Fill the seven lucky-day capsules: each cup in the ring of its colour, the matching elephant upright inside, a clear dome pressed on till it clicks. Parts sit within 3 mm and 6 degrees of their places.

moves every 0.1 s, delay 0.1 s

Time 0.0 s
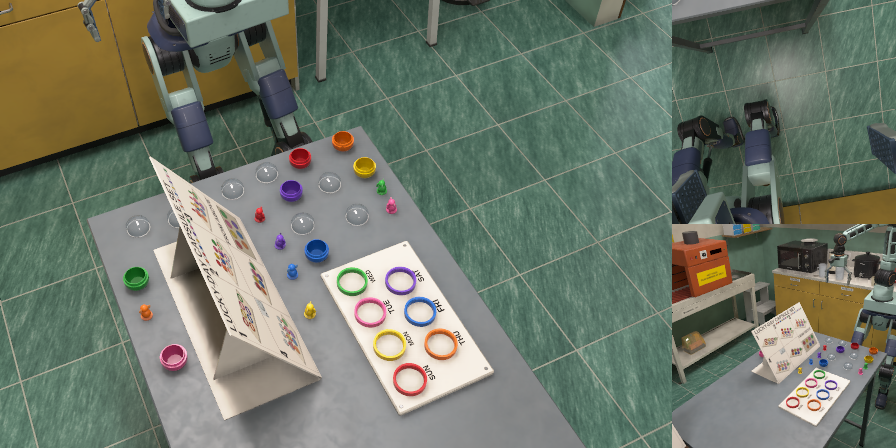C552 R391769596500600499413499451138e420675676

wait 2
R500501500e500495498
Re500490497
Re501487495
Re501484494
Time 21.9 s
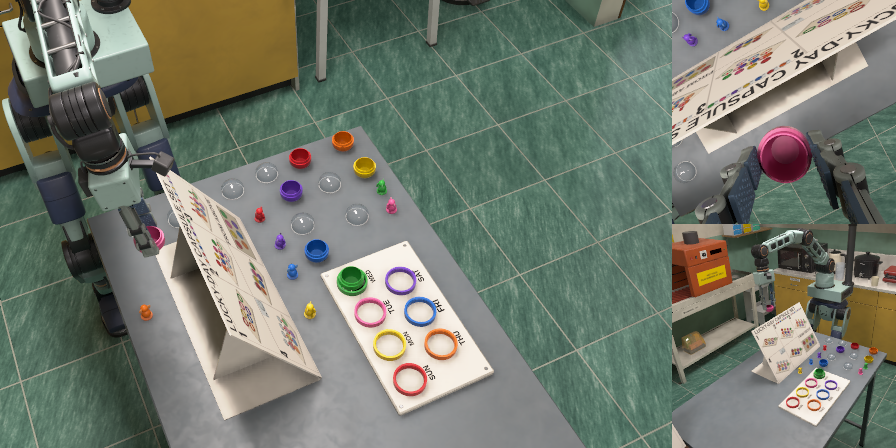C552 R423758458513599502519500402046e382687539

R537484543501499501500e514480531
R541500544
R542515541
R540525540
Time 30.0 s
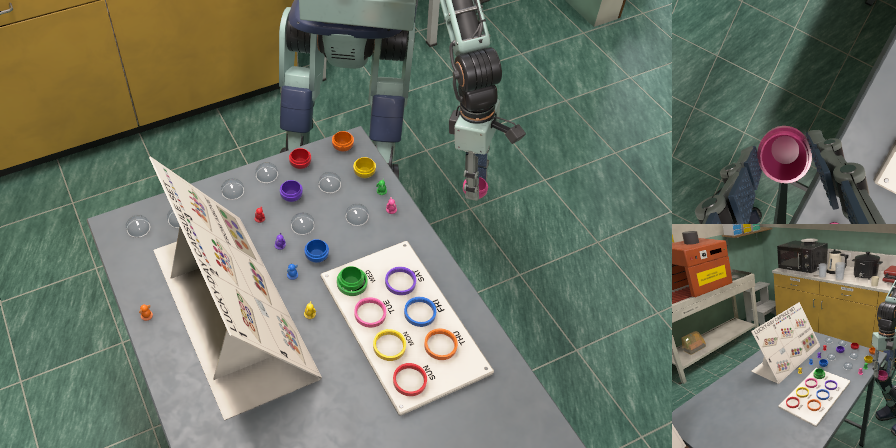C552 R569806519512599494458500409046e538692595

B497522483
B497519485
B497516487
B498514489
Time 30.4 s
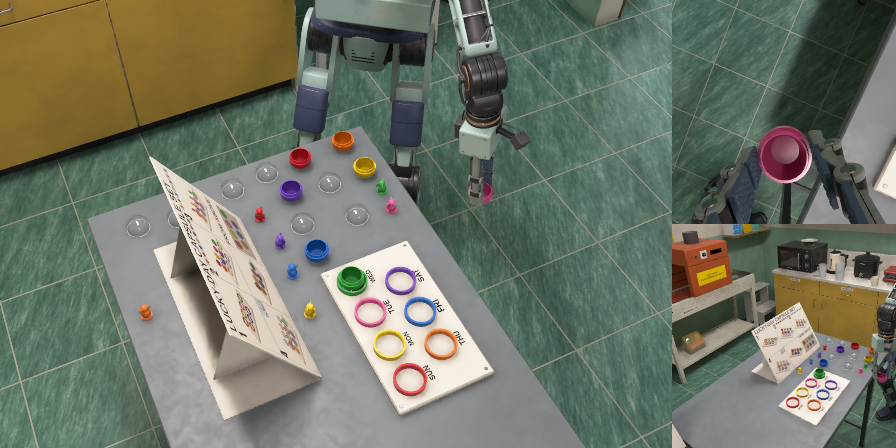C552 R570806516511599494454500411046e543692593

B498512491
B498509493
B499506495
B500504497
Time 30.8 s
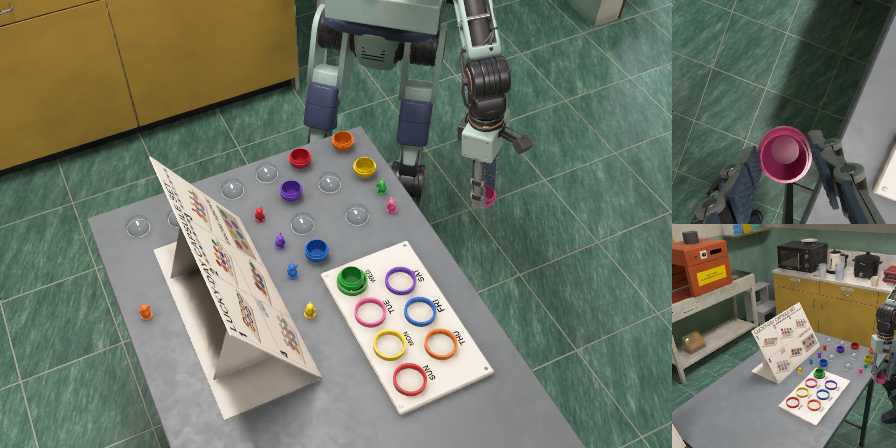C552 R571806515511599494452500412046e546692592

B500502498
B500502497
B500505494
B500508491
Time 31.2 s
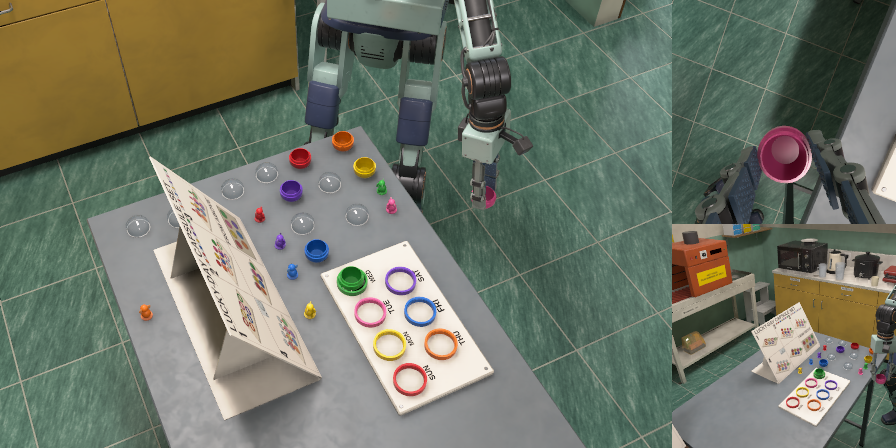C552 R570806514511599493451500413046e547692592

B501511487
B501514484
B501517480
B502520477
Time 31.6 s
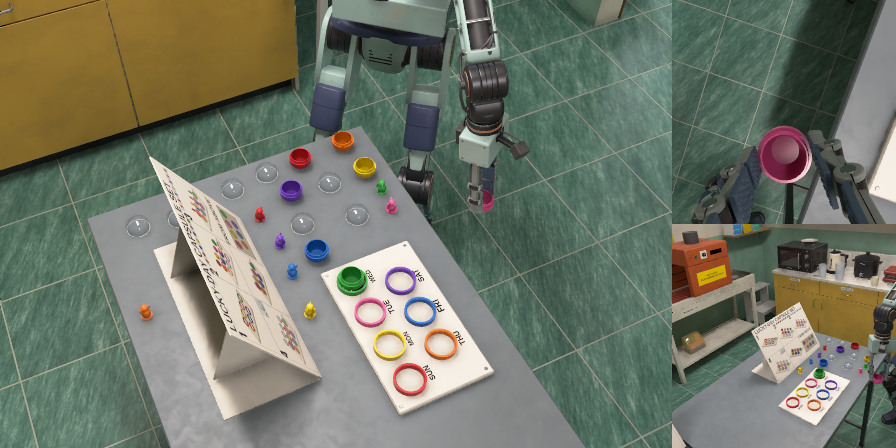C552 R569806510511599493447500415046e548692589

B502523474
B502525471
B502527469
B503529467
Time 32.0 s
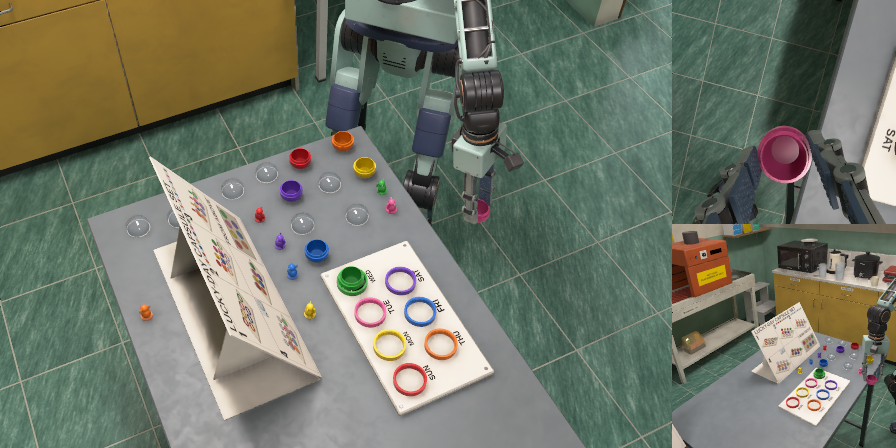C552 R565806503510599492439500420046e552692583

B503531464
B503533461
B504534460
B504535459
